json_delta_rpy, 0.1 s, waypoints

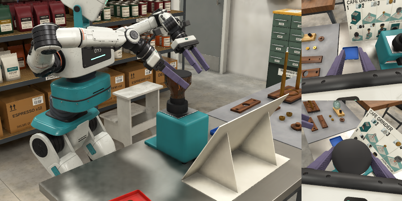R 571 -29 303, 62 44 -65, 58 -81 0, 105. L 560 210 287, 72 -19 -67, -26 -97 0, 44. Base. Camera 1128 -1237 729, -47 81 -36, 87 50 -1

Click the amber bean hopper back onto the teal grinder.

{"right": {"position": {"x": 0.1, "y": 0.0, "z": -13.5}, "rotation": {"roll": -0.2, "pitch": 0.2, "yaw": -0.2}, "grip": 0.74}, "left": {"position": {"x": -0.1, "y": -0.8, "z": 0.2}, "rotation": {"roll": 0.1, "pitch": 0.1, "yaw": -0.2}}}
